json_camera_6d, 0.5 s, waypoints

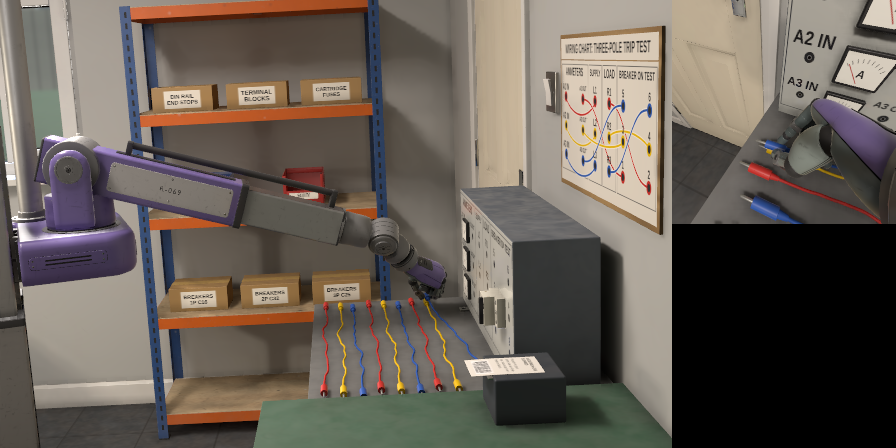R 216 168 2161, 0 76 65, 100 -2 2, 0, tips 16 36 121, 17 59 122, 7 34 78, -8 30 70, -17 31 63. Base. Camera 1391, -5 -98 -18
{"arm": {"position": [0.216, 0.168, 2.161], "rotation": [-0.030, -0.652, 0.758, 1.000, -0.021, 0.021], "gripper": 0.000, "thumb": [0.016, 0.036, 0.121], "index": [0.017, 0.059, 0.122], "middle": [0.007, 0.034, 0.078], "ring": [-0.008, 0.030, 0.070], "little": [-0.017, 0.031, 0.063]}, "base": [0.000, 0.000, 0.000]}

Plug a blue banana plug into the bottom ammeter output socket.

{"arm": {"position": [0.216, 0.171, 2.161], "rotation": [-0.030, -0.651, 0.758, 1.000, -0.021, 0.022], "gripper": 0.000, "thumb": [0.017, 0.037, 0.121], "index": [0.016, 0.057, 0.122], "middle": [0.007, 0.034, 0.080], "ring": [-0.008, 0.030, 0.072], "little": [-0.017, 0.032, 0.066]}, "base": [0.000, 0.000, 0.000]}
